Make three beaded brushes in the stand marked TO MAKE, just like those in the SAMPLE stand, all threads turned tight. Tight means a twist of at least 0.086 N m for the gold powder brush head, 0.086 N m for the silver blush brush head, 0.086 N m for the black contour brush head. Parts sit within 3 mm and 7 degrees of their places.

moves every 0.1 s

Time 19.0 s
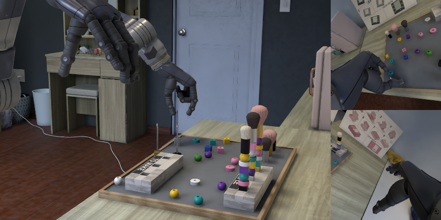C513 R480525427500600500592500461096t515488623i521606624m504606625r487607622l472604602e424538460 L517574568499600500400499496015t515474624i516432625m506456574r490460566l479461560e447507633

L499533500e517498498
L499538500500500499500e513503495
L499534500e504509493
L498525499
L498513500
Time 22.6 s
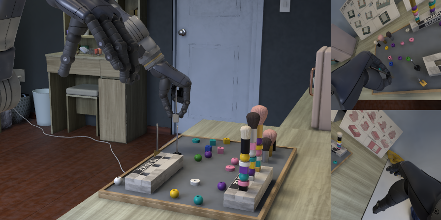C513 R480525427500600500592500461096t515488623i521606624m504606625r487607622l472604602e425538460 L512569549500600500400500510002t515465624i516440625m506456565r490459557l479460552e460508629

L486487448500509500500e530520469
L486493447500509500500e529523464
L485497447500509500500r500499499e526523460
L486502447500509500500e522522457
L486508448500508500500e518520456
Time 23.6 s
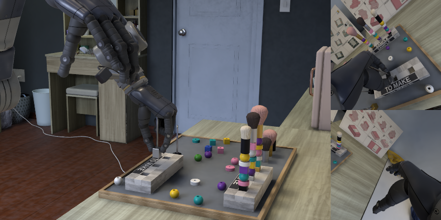C513 R479525427500600500592500461096t515488623i521606624m504606625r487607622l472604602e424538460 L501579504500600500406500535003t515465624i516440625m506455563r490457556l478459551e478527593

L499504500
L499499501500500500500
hold
L500500501
L499504502
L499509504
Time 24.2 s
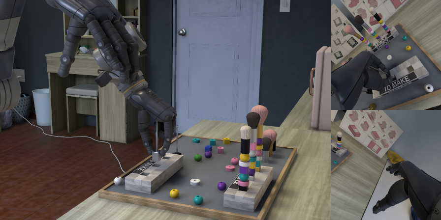C513 R479525427500600500592500461096t515488623i521606624m504606625r487607622l472604602e424538460 L501581505500600500407500536003t515465624i516440625m506455563r490457556l478459551e478527594

L499509504
L499507502
L499506501
L499505500
L499503500
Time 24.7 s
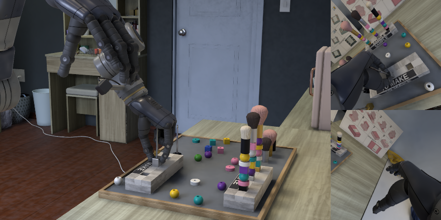C513 R479525427500600500592500461096t515488623i521606624m504606625r487607622l472604602e424538460 L501584506500600500407500535003t515465624i516440625m506455563r490457556l478459551e476528594

hold
hold
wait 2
L499501501
L499503501
L499503500
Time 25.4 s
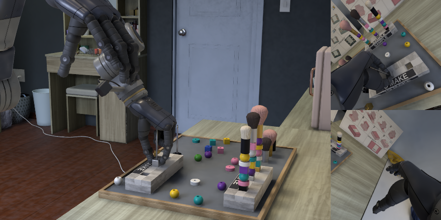C513 R479525427500600500592500461096t515488623i521606624m504606625r487607622l472604602e424538460 L501586506500600500407500536003t515465624i516440625m506455563r490457556l478459551e476528594

hold
hold
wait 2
L499499501t500493498i501507498
Lt499500500i500501500
L499498501t500501500i500498500
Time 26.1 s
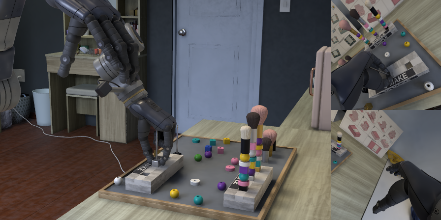C513 R479525427500600500592500461096t515488623i521606624m504606625r487607622l472604602e424538460 L501586506500600500407500536004t515466625i515439625m506455563r490457556l478459551e476528594

Lt500503500i500497500
L500498500t501503500i500496500
L500496500t500507500i499494500m500500502r500501502l500501501
L499488500i499496500m500501505r500503503l500502505
L499478500m500501504r500502506e507495500
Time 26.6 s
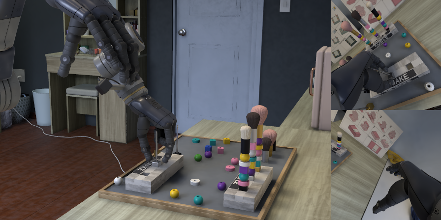C513 R479525427500600500592500461096t515488623i521606624m504606625r487607622l472604602e424538460 L501583506500600500406500535014t515473625i515433625m507456565r490459558l478460552e476528594

L499467500i500499500m500501507r500501504e510493500
L499458501500501500500l501500502e510492500
L500454504500504500500m500500505r500500502l501500502e512489503
L504456509500508500500r500500502e513484511
L510466520500512500500m500500502r500500502l500500502e507477528
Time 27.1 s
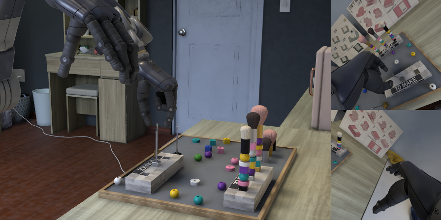C513 R479525427500600500592500461096t515488623i521606624m504606625r487607622l472604602e424538460 L502562507500600500409500541015t515474625i515431626m507457573r490460563l479461557e482522597

L515478532500515500500r500500502l500500502e498470544
L517492539500517500500r500500502e489465553
L518503541500517500500r500500502
L517513538500517500500
L515520532500515501500
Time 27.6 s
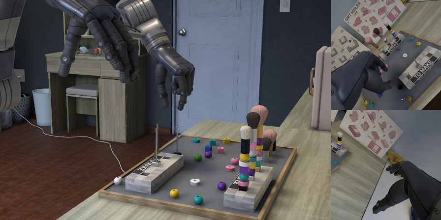C513 R479525427500600500592500461096t515488623i521606624m504606625r487607622l472604602e424538460 L511559527500600500426500567015t515474625i515431626m507457574r490460566l478461559e476504622

L510522520500510500500
L504520509500506500500
L500512503
hold
hold
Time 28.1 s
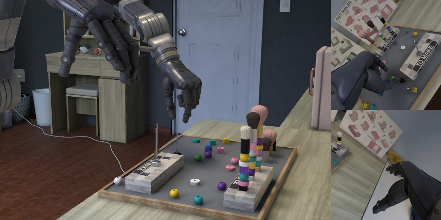C513 R480525427500600500592500461096t515488623i521606624m504606625r487607622l472604602e424538460 L514567533500600500433500574015t515474625i515431626m507457574r490460566l478461559e474499626

hold
L498508499500503499500
L498518499500506500500
L498527499
L499533500500502500500
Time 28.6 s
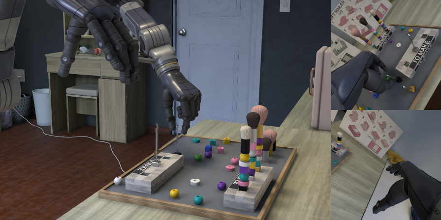C513 R480525427500600500592500461096t515488623i521606624m504606625r487607622l472604602e424538460 L514576532499600500437500578015t515474625i515431626m507457574r490460566l478461559e474501625

L499534500
L499532500
L498525500
L499516500
L499508500
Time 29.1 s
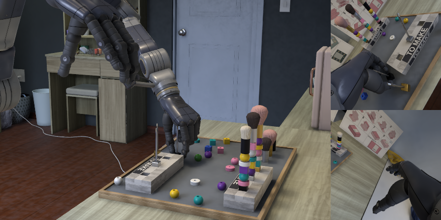C513 R479525427500600500592500461096t515488623i521606624m504606625r487607622l472604602e424538460 L514590532500600500438500578015t515474625i515431626m507457574r490460566l478461559e472509621

L499502500
hold
hold
Lt500494500i500509500
Li501511500
Lt500494500i500506500
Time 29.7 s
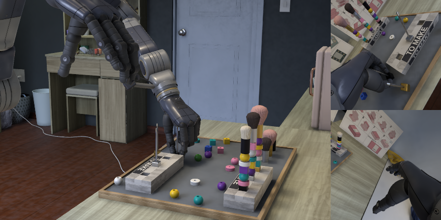C513 R479525427500600500592500461096t515488623i521606624m504606625r487607622l472604602e424538460 L514590532500600500438500578006t515470625i515439626m507457574r490460566l478461559e472510621

Lt500495500i500505500
Lt500499499i500503499
Lt501494498i502509497m500500499r500500499
Lt501489496i502513495m500500497r500500497l501500497
Lt502485495i503514495
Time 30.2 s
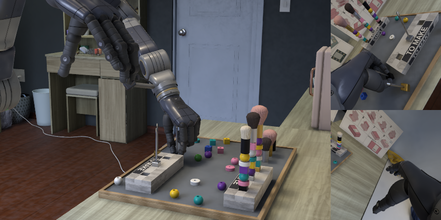C513 R479525427500600500592500461096t515488623i521606624m504606625r487607622l472604602e424538460 L514590532500600500438500578004t515468624i516442625m507457572r490460564l479461558e472510621

L499498500i502513496m500500497r500500497
L499497500m500500497r500500497l501499498
L499491500i501514495m500500497l501499498e503494502
L498481499m500500497r500500497l500500498e505490504
L497469495500497500500m500500497r500500497l500500498e502492504
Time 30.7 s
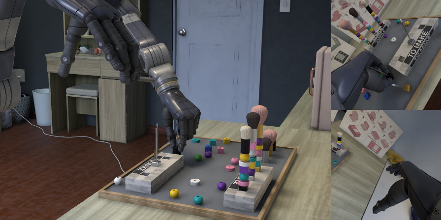C513 R479525427500600500592500461096t515488623i521606624m504606625r487607622l472604602e424538460 L514586532500600500438500578003t515467624i516442626m507457568r490460561l479460555e473507622

L494458489500493500500e498500501
L491453482500491499500m500500497r500499498l500499498e499509494
L487455474500490500500e506516484
L484461467500489500500e514521472
L482467461500489500500t501487496m500499498r499499499l500499499e520524461
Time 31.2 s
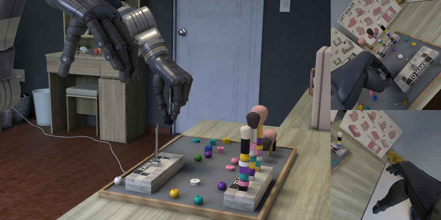C513 R479525427500600500592500461096t515488623i521606624m504606625r487607622l472604602e424538460 L509563521500600500426500567003t515467624i516442626m507457564r490459558l479459552e474513617

L480476457501490500500e522525450
L479485454501490500500e521524442
L478500455500489500500m500499499r500499499e514523442
L479517459500489500500e504521448
L483532467500490499500e494519460
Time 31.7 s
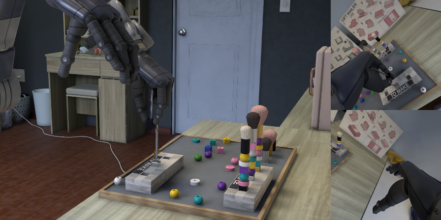C513 R479525427500600500592500461096t515488623i521606624m504606625r487607622l472604602e424538460 L497562495499600500413499549004t515467624i516442626m507455562r490458556l478458551e483526588

L488542478500491499500e488517474
L493542489500493500500e487513487
L497533496499496500500e490508496
L499521499
L499509501
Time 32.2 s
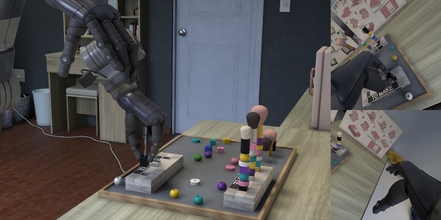C513 R479525427500600500592500461096t515488623i521606624m504606625r487607622l472604602e424538460 L495579490500600500409500541004t515467624i516442626m507455562r490458556l478458551e477532580

L499501501500500500500
hold
hold
L500504501
L500509502
L500510502
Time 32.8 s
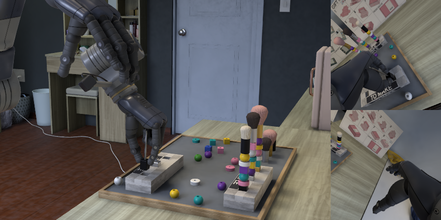C513 R479525427500600500592500461096t515488623i521606624m504606625r487607622l472604602e424538460 L495580491500600500409500541004t515467624i516442626m507455562r490458556l478458551e476532581

L500507501500499499500
L499505500
L499505500500500500500
Lt502488496r500499499
hold
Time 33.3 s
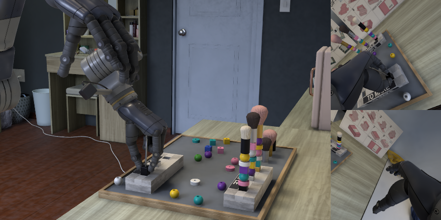C513 R479525427500600500592500461096t515488623i521606624m504606625r487607622l472604602e424538460 L495584491500600500408500540004t515467624i516442626m507455562r490458556l478458551e475533581

hold
hold
hold
L499500502
hold
hold
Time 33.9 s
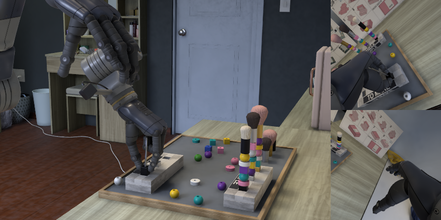C513 R479525427500600500592500461096t515488623i521606624m504606625r487607622l472604602e424538460 L495584491500600500408500540004t515468624i516442625m507455562r490457556l478458551e475533581

hold
L499501500
L499503500
hold
L499501501
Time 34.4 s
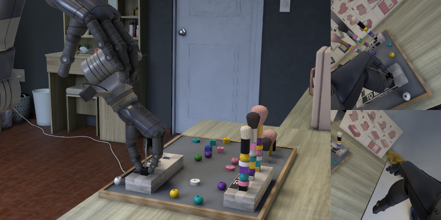C513 R479525427500600500592500461096t515488623i521606624m504606625r487607622l472604602e424538460 L495585491500600500408500540004t515468624i516442625m507455562r490457556l478458551e475533581

hold
hold
L499499501t502490498i502511496
L499498501t501497499i501504499
Lt500501500i500499500
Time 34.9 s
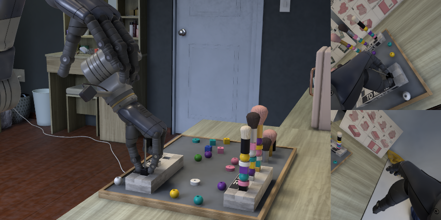C513 R479525427500600500592500461096t515488623i521606624m504606625r487607622l472604602e424538460 L495586491500600500408500540005t515468624i516442625m507455562r490457556l478458551e475533581

L500497500t500502500i500497500
Lt499503500i499497500
L499496500t500504500i499496500
L499488501t500506500i499492500m500501505r500502504l500501501
L499478501t500503500m500501504r500501504l501502505e507495499
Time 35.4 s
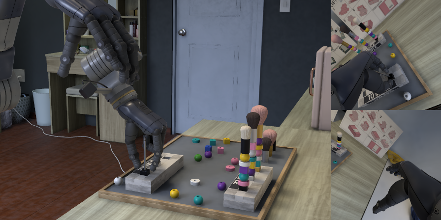C513 R479525427500600500592500461096t515488623i521606624m504606625r487607622l472604602e424538460 L495583491500600500408500540013t515473624i515436626m507455563r490458556l478459551e475533581

L499467501m499501508r500502507l500501504e510493497
L499460501m499500504l500501503e511493495
L500463506500498500500m499499504r500500503l500500502e508495497
L501470513500496500500m500500502r500500502e504497503
L503478527500491500500m500500502r500500502l500500502e497499514
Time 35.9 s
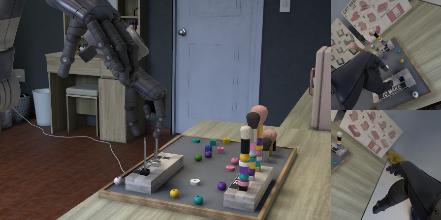C513 R479525427500600500592500461096t515488623i521606624m504606625r487607622l472604602e424538461 L496565494500600500407500537017t515475624i515431626m506456571r490459563l478460557e480530581

L504483541500487500500m500500502r500500502e491501524
L505488548500486500500m500500502r500500502l500500502e486501530
L505493550501485500500m500500502e484499533
L505498550501485500500l501500501e483495535
L506502549500485500500m500500501e482492537
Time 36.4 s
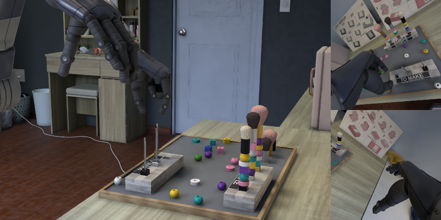C513 R479525427500600500592500461096t515488623i521606624m504606625r487607622l472604602e424538460 L499559518501600500401501512016t515475624i515431626m506456573r490459566l478460559e472529598

L505507548500485501500m500500501e482490536
L504512543501486501500l500501501e483488532
L503516529501491500500e487491522
L501517514501496500500
L500511505
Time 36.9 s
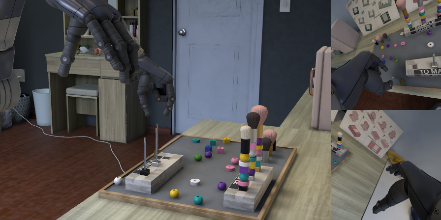C513 R479525427500600500592500461096t515488623i521606624m504606625r487607622l472604602e424538460 L501566537500600500400500492016t515475624i515431626m506456574r490459566l478461560e464524612

hold
hold
hold
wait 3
L499499499
hold
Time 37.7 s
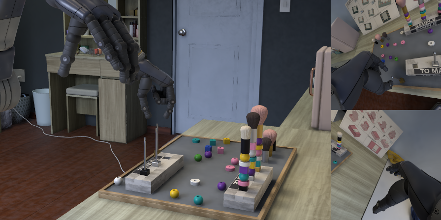C513 R479525427500600500592500461096t515488623i521606624m504606625r487607622l472604602e424538460 L501567537500600500400500492016t515475624i515431626m506456574r490459566l478461560e464524612

hold
hold
L499509501500498499500
L499519501
L499528501500499500500
L499533501
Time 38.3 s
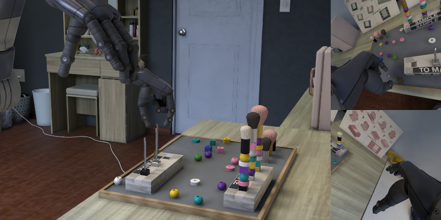C513 R479525427500600500592500461096t515488623i521606624m504606625r487607622l472604602e424538460 L501574537500600501400500490016t515475624i515431626m506456574r490459566l478461560e463525612

L499535501
L499533500
L499525500
L499517500
L499508500
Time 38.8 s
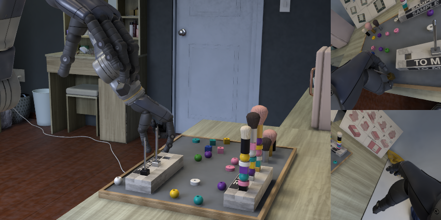C513 R479525427500600500592500461096t515488623i521606624m504606625r487607622l472604602e424538460 L501590537500600500400500490016t515475624i515431626m506456574r490459566l478461560e462526611

L499502500
hold
hold
Lt500492500i501509500
Lt500498500i500505500
Lt501494499i501507498m500500499r500500499l501499499
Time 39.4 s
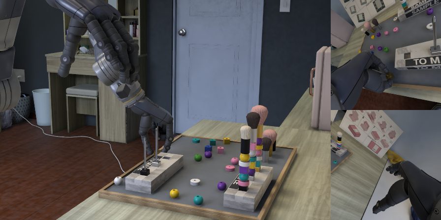C513 R479525427500600500592500461096t515488623i521606624m504606625r487607622l472604602e424538460 L501590537500600500400500490009t515471624i516436626m506456574r490459566l478461560e462526611

Lt500497500i500506500m500500501r500501500l501500500
Li500504500
Lm500500501
Lt500497499i500503498m500500499r500500499l500500499
Lt501492497i502508497m500500497r500500497l500500498
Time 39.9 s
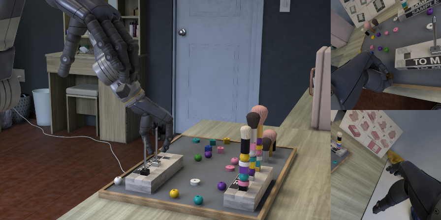C513 R479525427500600500592500461096t515488623i521606624m504606625r487607622l472604602e424538460 L501590537500600500400500490005t515469624i516440625m506456575r490460566l479461560e462526611

Lt501487496i502512496l500500497
Li502511496m500500497r500500497l501500497
L499499500i502512496m500500497r500500497
L499497500t501488497m500500497r500500497l501499497
L499491500500501500500m500500497r500500497
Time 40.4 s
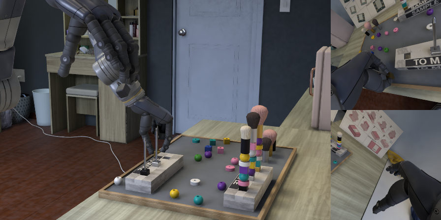C513 R479525427500600500592500461096t515488623i521606624m504606625r487607622l472604602e424538460 L501589537500600500400500490004t515467624i517441625m506456569r490460561l479461555e462526611

L500483499500503500500m500500497r500500497l500500498
L501478494500508500500t501488496m500500497r500499497l500500498
L503476487500514500500
L505479481500517500500m500500497l500499498
L506483477500519500500
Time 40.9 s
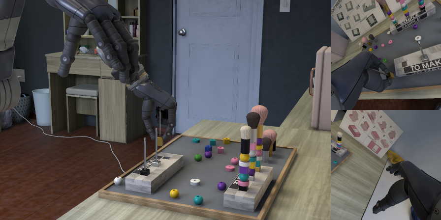C513 R479525427500600500592500461096t515488623i521606624m504606625r487607622l472604602e424538460 L503579531500600501401500512003t515467624i517441625m507456565r491460558l479460552e467522613

L507488474499519500500t502488496m500500497r499499499l500499499e522491494
L507492473499518500500e523491491
L506499477500515500500
L504508484500511499500m500499499r500499499l500499499
L501510491499506499500
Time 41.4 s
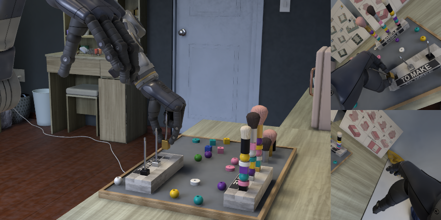C513 R480525427500600500592500461096t515488623i521606624m504606625r487607622l472604602e424538460 L507578519500600501408500538004t516467624i517441625m507456563r490459557l478459551e476519608

hold
L499500500500500500500
hold
hold
L500505501
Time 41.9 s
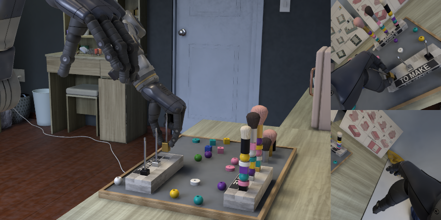C513 R479525427500600500592500461096t515488623i521606624m504606625r487607622l472604602e424538460 L507579518500600500408500540004t516467624i517441625m507455562r490458556l478458551e477519608

L500510502
L500509501
L500507501
L499506500500501500500
L499505500
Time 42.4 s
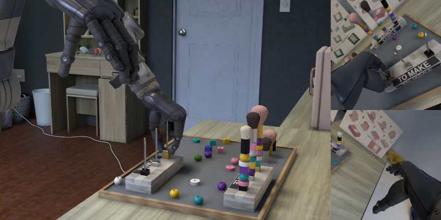C513 R479525427500600500592500461096t515488623i521606624m504606625r487607622l472604602e424538460 L507584519500600500409500540004t516467624i517441625m507455562r490458556l478458551e476520608

hold
hold
hold
L499501500
L499503500
hold
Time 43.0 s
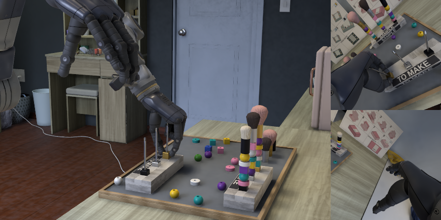C513 R479525427500600500592500461096t515488623i521606624m504606625r487607622l472604602e424538460 L507585519500600500409500540004t516467624i517441625m507455562r490458556l478458551e475521607

hold
hold
Lt501494498i500506498r500499500
Lt500501500i500501500r500500499
L499498500t500501500i500498500r500501500
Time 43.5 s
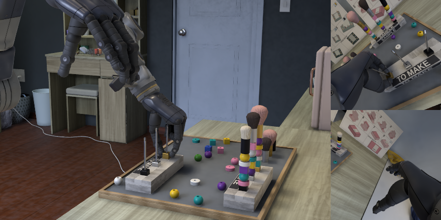C513 R479525427500600500592500461096t515488623i521606624m504606625r487607622l472604602e424538460 L507585519500600500409500540006t516469624i516440625m507455562r490458556l478458551e475521607

Lt500502500i500497500r500501500
L499497500t500503500i500496500
L499496500r500499500
L499490501i500497500m500501503r500501502l500501502
L499481501i499498500m500502507r500501506l500502505
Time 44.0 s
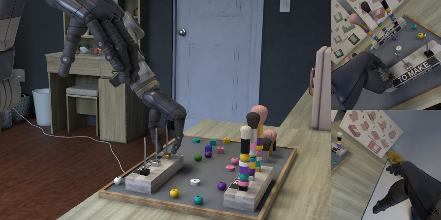C513 R479525427500600500592500461096t515488623i521606624m504606625r487607622l472604602e424538460 L507582519500600500409500540011t516472624i516436625m507456564r490459557l478459552e476520608

L500471501i499498500m500501509r500501505l500501504
L499466500t500501500m500502505l501501506e509490502
L499470500m500501503r500500502e509491500
L499478500m500500502r500500502l501501504e507494500
L499488500m500499503r500500502
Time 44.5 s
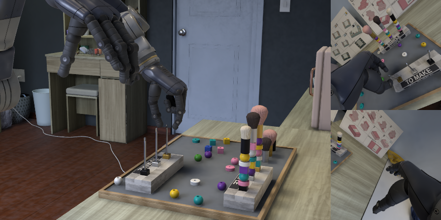C513 R479525427500600500592500461096t515488623i521606624m504606625r487607622l472604602e424538461 L507568519500600500409500540012t515472624i515434625m507458572r490460563l479461559e479516609

Lr500500502
Lr500500502
Lr500500502
hold
Lt499505501i499494501
Lt499516503i499481502
Lt500527502i499469500
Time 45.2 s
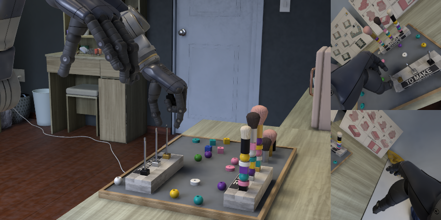C513 R479525427500600500592500461096t515488623i521606624m504606625r487607622l472604602e424538460 L507567519500600500409500540021t515478625i515427627m507457574r490460566l479461559e479516609

Lt501531499i501469497
Lt501525496i501479496
hold
hold
Li500499500
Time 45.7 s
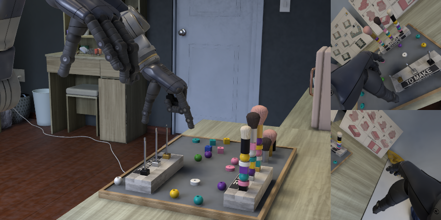C513 R479525427500600500592500461096t515488623i521606624m504606625r487607622l472604602e424538460 L507567519500600500409500540071t516511623i515395623m507457574r490460566l479461559e479516609

hold
hold
hold
hold
L507497499500499500500t500490502i500504502
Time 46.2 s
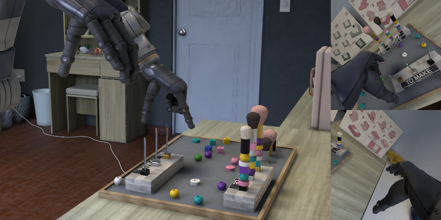C513 R479525427500600500592500461096t515488623i521606624m504606625r487607622l472604602e424538460 L507567519500600500408500540071t515512623i515394624m507457574r490460566l479461559e479516609

L517495499t500484501i500512502
L529499499500498500500t500483496i500512501
L538505498500497500500t500487492i500510500
L542511498499496499500t500487483e512496490
L542516498499496499500t501489486i500508489
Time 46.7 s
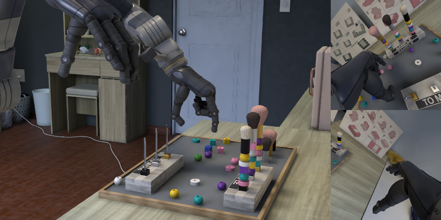C513 R480525427500600500592500461096t515488623i521606624m504606625r487607622l472604602e424538460 L526570518500600500406500535038t516487612i515410625m507457574r490460566l479461559e484514605

L541520498500496499500t500489491i500511484
L538524498500496500500t501492497i501510484
L531530498499496500500t500495499i501509491
L524533498499496499500t500499499i500500499e503507482
L513529499t500497499i500501500m500500499r500500499l500500499e501506486
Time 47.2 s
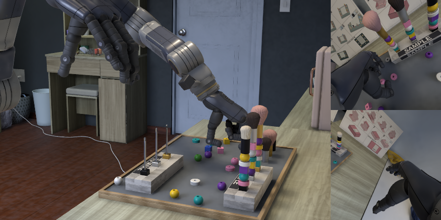C513 R479525427500600500592500461096t515488623i521606624m504606625r487607622l472604602e424538460 L543584517499600500404499529022t517478606i516425609m507457574r490460566l479461560e488516597

L504522500500499499500t500499500i501505499m499500501r500500501l500499500e499506491
L499512501i500502498l500500501
Li500503499r500500501l500500501
Li500502499
L499500500t500497499i501506498m500500497r500500497l500500498
